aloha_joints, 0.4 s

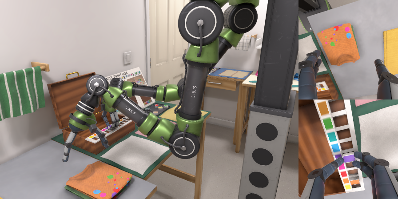R joints -32 27 71 -26 -68 -137, 620 59 93, 0 0 -100, -99 13 0, 21, tips 0 -19 145, 12 22 146, -12 17 145. L joints 20 -1 127 -29 -97 -142, 417 401 193, 0 0 -100, 34 94 0, 126, tips 0 75 145, 12 -74 147, -12 -74 147. Torso joints 678. Base. Camera -167 873 640, 52 -78 -34, -84 -54 -2
[0.350, -0.015, 2.221, -0.514, -1.692, -2.471, 1.00, 0.000, 0.075, 0.145, 0.012, -0.074, 0.147, -0.012, -0.074, 0.147, -0.553, 0.478, 1.240, -0.459, -1.183, -2.397, 0.17, 0.000, -0.019, 0.145, 0.012, 0.022, 0.146, -0.012, 0.017, 0.145, 0.678, 0.000, 0.000, 0.000]

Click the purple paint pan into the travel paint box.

[0.350, -0.015, 2.221, -0.514, -1.692, -2.471, 1.00, 0.000, 0.075, 0.145, 0.012, -0.074, 0.147, -0.012, -0.074, 0.147, -0.553, 0.478, 1.227, -0.461, -1.171, -2.391, 0.05, 0.000, -0.008, 0.141, 0.012, 0.007, 0.141, -0.012, 0.013, 0.144, 0.678, 0.000, 0.000, 0.000]
